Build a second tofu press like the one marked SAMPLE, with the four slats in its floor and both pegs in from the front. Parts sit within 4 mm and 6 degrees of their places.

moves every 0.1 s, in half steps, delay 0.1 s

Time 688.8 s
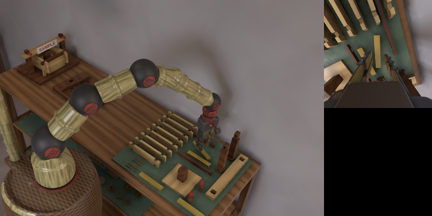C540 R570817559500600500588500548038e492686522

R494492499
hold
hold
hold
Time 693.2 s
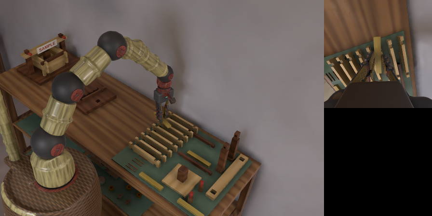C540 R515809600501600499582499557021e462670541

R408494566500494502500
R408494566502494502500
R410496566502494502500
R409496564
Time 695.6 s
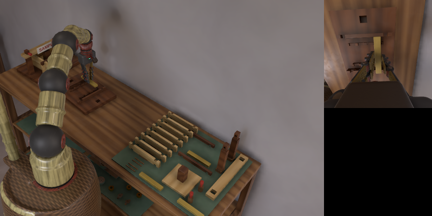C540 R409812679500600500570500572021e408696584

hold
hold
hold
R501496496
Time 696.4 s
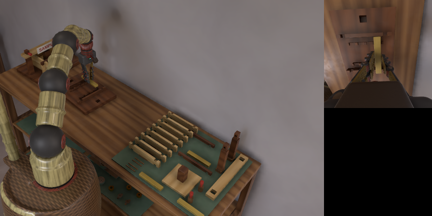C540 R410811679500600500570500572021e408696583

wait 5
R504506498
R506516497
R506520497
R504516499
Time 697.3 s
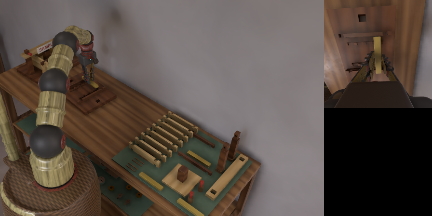C540 R411814679500600500570500572021e409697584

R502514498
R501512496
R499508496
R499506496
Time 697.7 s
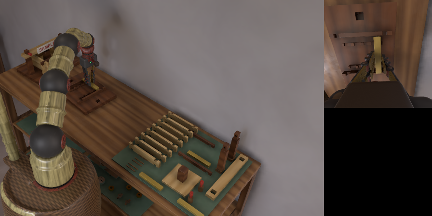C540 R411818679500600500570500572021e409700585

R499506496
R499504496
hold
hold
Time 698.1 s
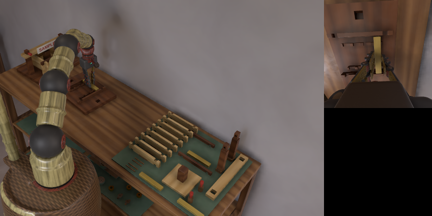C540 R411819679500600500570500572021e409701585

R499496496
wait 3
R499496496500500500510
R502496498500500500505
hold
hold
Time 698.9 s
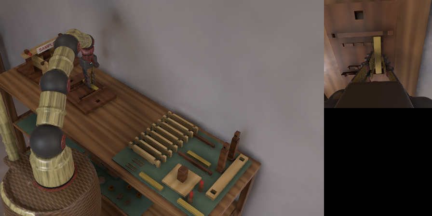C540 R411819679500600500570500572021e409701585

R499496496
hold
R503486492
R510464481
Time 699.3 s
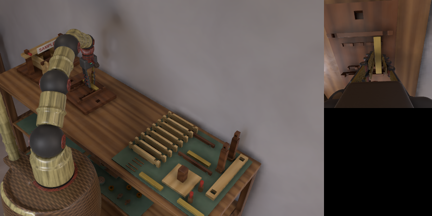C540 R411819679500600500570500572026e409701585

R521450461
R536456431500498500500
R549472407500498500512
R556486398
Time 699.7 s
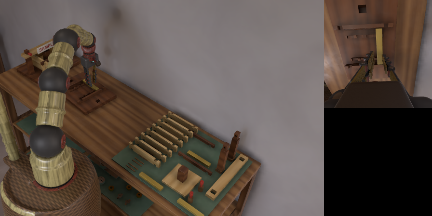C540 R415812671500600500569500572026e411689579

R556492398498498500500
R556496398
R556496398
R555496396
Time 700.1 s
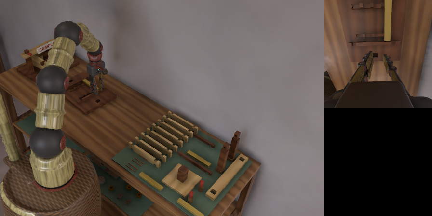C540 R427811650500600501568500573036e417675567

R555496396498498498500
R556496398
R556496398
R556496398498498500500
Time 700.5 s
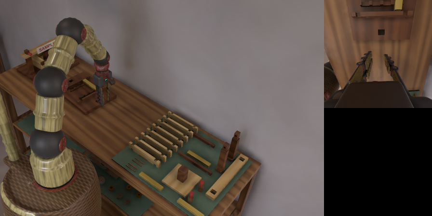C540 R439811628500600500568500574038e423666556

R556496398
R556496398
R556496398
R556496398500498498500
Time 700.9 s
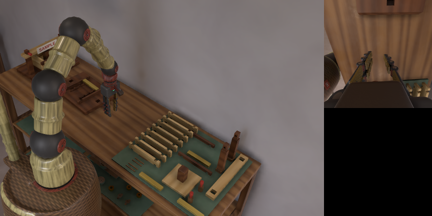C540 R451810606499600500567500574038e429659544

R556496398
R555496396
R558496398
R558498398498498498500
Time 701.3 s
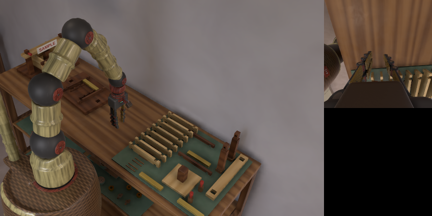C540 R463810585500600501566499575038e434654532

R558498398
R558496398
R558496398498498498500
R555496396
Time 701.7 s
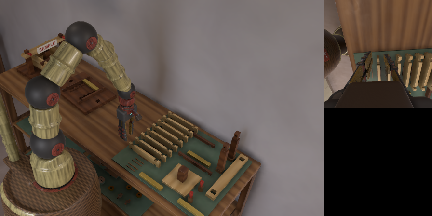C540 R475810563500600501566499575038e440651521

R555496396
R558496398
R558498398498498498500
R558498398
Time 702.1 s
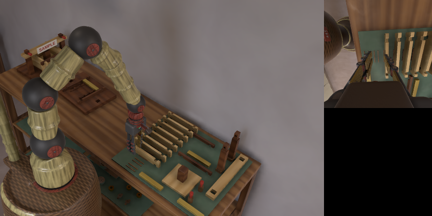C540 R487810541500600501565499576038e445650510

R558498398
R556502400
R551508409496498499500
R539518428
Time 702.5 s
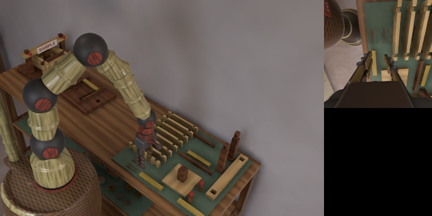C540 R499810520500600502564499577038e451650500

R526522454
R513516478
R503506496
R498500500
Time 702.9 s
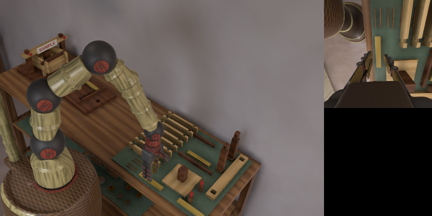C540 R505815509499600500564500577038e458653496

hold
hold
R498498500
R498498500
hold
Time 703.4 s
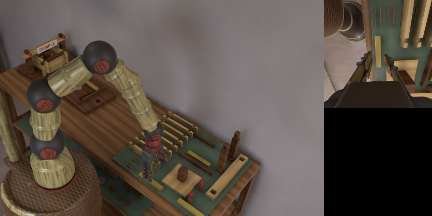C540 R505815509500600500563500577038e458654496

hold
hold
R496498501
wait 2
R496496499
hold
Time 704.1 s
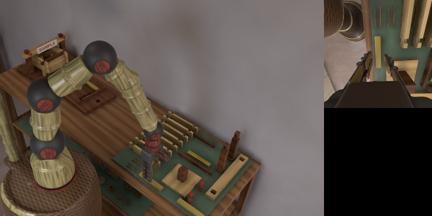C540 R505815509500600500563500577038e458654497

R498498500
R498516500
R498538500502502500500
R498544500
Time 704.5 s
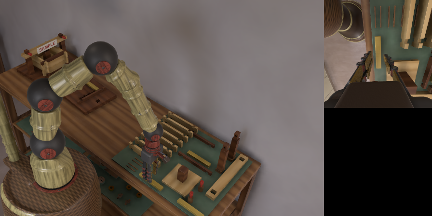C540 R504818509500600500564500577038e459654497

R502534500
R498520500
hold
hold
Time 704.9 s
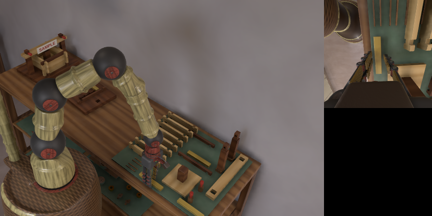C540 R505825509500600500564500577038e465660498

R498496498500500500476
hold
hold
R498496500
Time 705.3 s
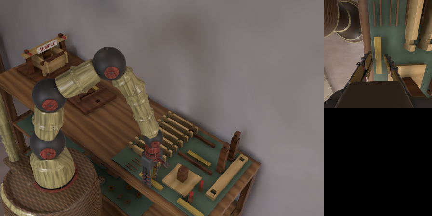C540 R505825509500600500564500577036e465660498

hold
hold
hold
hold
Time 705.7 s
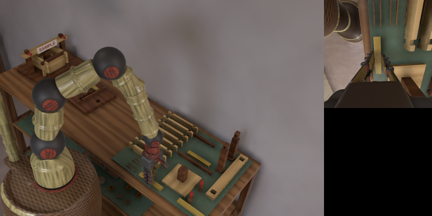C540 R505825509500600500564500577021e465660498

hold
R498496500500500500490
hold
hold
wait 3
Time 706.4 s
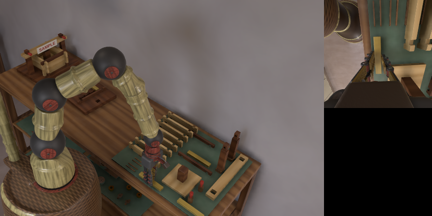C540 R505825509500600500564500577021e465660498

hold
R490472513
R478448529
R457448558
R442464580
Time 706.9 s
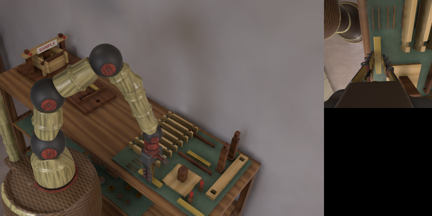C540 R503820512500600500564500577021e460656499

R435478593
R436484597502502502500
R436488597
R435488595
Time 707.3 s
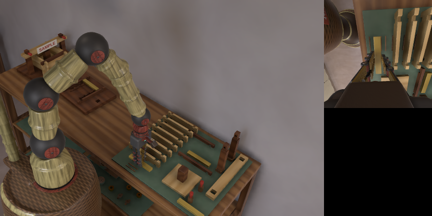C540 R490815531500600499565500576021e450652508

R434490595502502502500
R434490595
R434490595
R436490595
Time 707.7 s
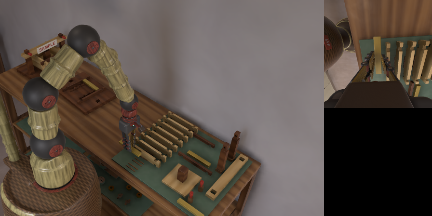C540 R476813551501600499566500575021e441651518

R436490595502502502500
R436490595
R435490595
R435490595
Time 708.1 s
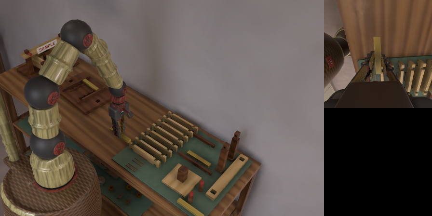C540 R463811572501600499566500575021e434652527

R436490595502502504500
R435490595
R435490595
R435490593502502502500
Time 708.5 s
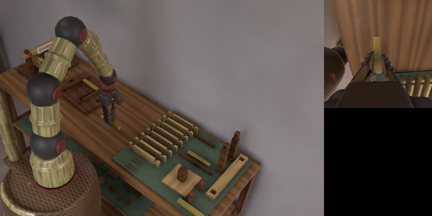C540 R449809593501600499567500574021e427655537

R437490593
R437490595
R435490595
R435488595502502502500
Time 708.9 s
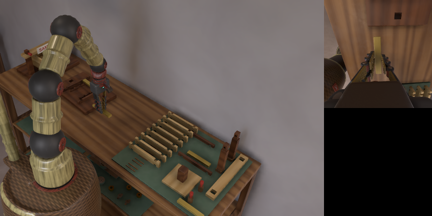C540 R435808613501600499568500574021e420659547

R437490593
R437488593
R437490593
R435490593
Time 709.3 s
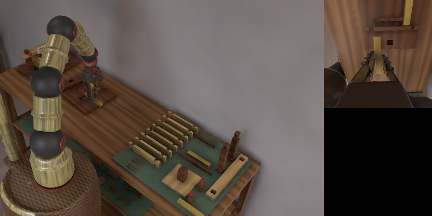C540 R421806634501600499568500573021e414665558

R435492593502502500500
R437498591
R440512586
R449526575502500502500
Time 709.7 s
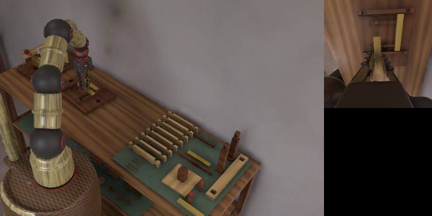C540 R408806655501600499569500572021e407675569

R466538551
R483542524
R495524507
R500504498
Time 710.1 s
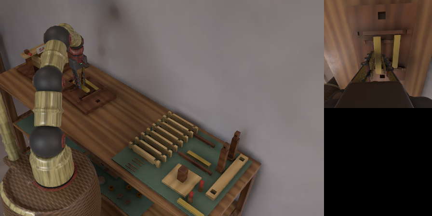C540 R399814667501600498569501572021e403688578

hold
hold
hold
hold
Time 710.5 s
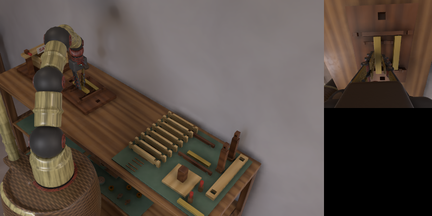C540 R399815667500600500569500572021e403688578

R503496496
R505496495
R503496496
hold
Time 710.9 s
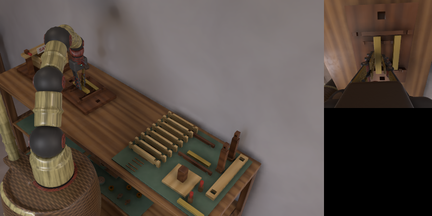C540 R400815667500600499569500572021e403688578

hold
hold
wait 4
R499500496
R498506496502502500500
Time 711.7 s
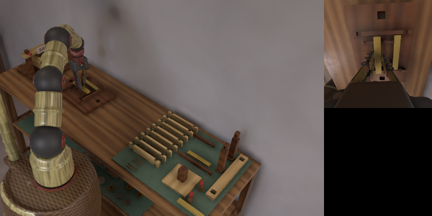C540 R400815667500600499569500572021e403688578

R498510496
R500510498
R500508498
R502508498
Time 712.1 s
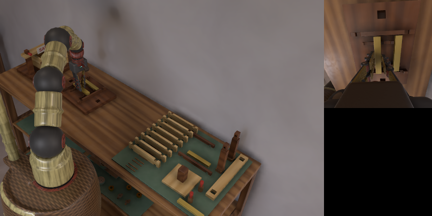C540 R399818667501600500570500572021e403689578

R501506496
R499504496
hold
hold
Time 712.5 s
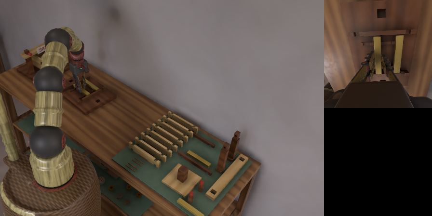C540 R399820667500600500570500572021e403691579

hold
R501498496500500500510
R501498496500500500505
hold
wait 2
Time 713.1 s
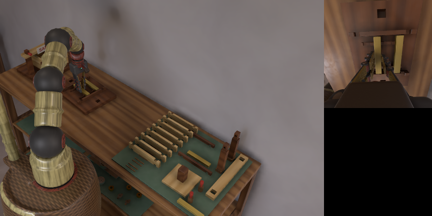C540 R399820667500600501570499572021e403691579

R500494498
R505480493
R516456486
R538446469
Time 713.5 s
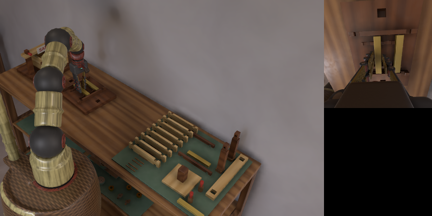C540 R400819667500600500570500572026e403690579

R566458449
R586478435
R592488432498498500500
R590494432
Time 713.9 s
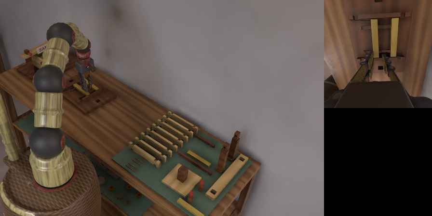C540 R413811657500600501570499572026e410679571

R590496432
R592496430
R592494430500498500500
R592496430
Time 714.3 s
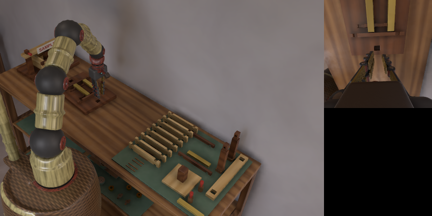C540 R432811643500600500569500572026e420672564

R592496432500498498500
R592498430
R590496430
R592496430
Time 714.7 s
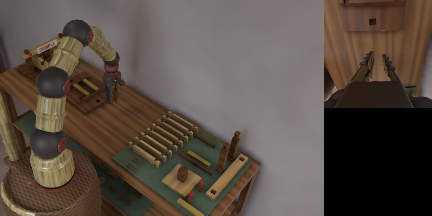C540 R452811628500600501568500573026e430668556

R592496432498498498500
R592498430
R592496432
R592496430500498498500
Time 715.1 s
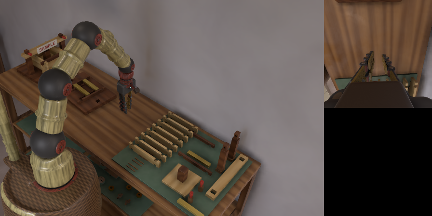C540 R472811614499600500567500574026e440665548

R592496430
R592496430
R592496432
R592498432500498498500
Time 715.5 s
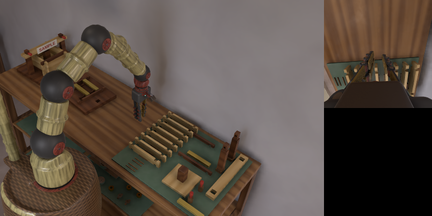C540 R492811599500600500567500575026e449664541

R592498432
R592496432
R592496432
R592496430498498498500
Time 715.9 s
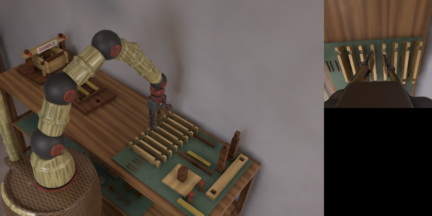C540 R511811585500600501566500575026e459665534

R592496430
R592496432
R590498432
R590498434500498498500
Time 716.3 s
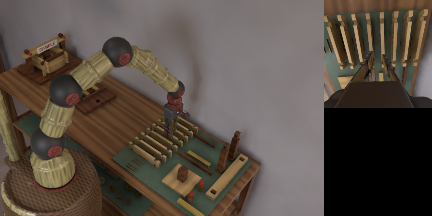C540 R531811570499600500565500576026e470668526

R590498432
R588500432
R586502435
R576510444
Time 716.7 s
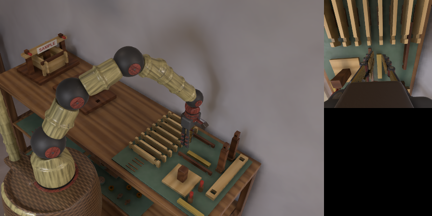C540 R551811556499600500564500577026e480673519

R557518456
R533518474
R513506490500498498500
hold
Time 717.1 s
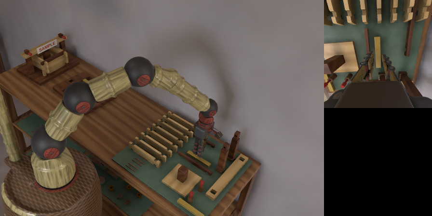C540 R564815546499600500564500577026e488680515

hold
hold
hold
R496498501
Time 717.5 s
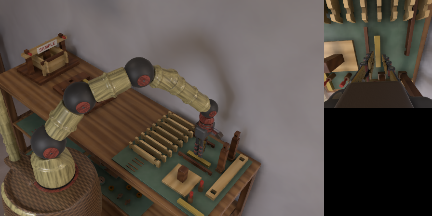C540 R565815546500600500564500577026e488680515

hold
R494496503
hold
hold
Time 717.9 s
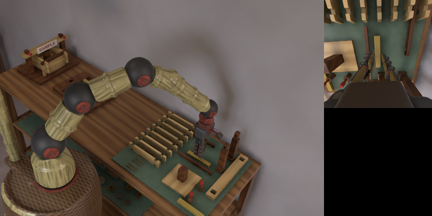C540 R564815546500600500564500577026e488680515

hold
R498496498
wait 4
R496520499
R496540499
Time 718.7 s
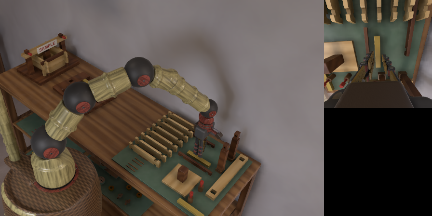C540 R564815546500600500564500577026e488680515

R496546499498502500503
R498532500
R496516499
R496500499
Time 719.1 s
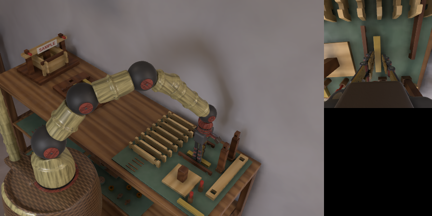C540 R564824546499600499564501576026e491685517

hold
R496496501500500498485
hold
hold
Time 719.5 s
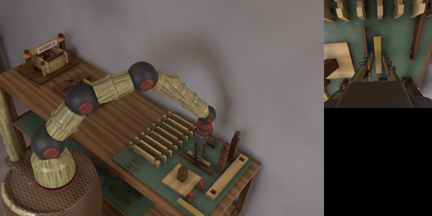C540 R564825546500600499564500577029e491685517

hold
R498496498
hold
hold
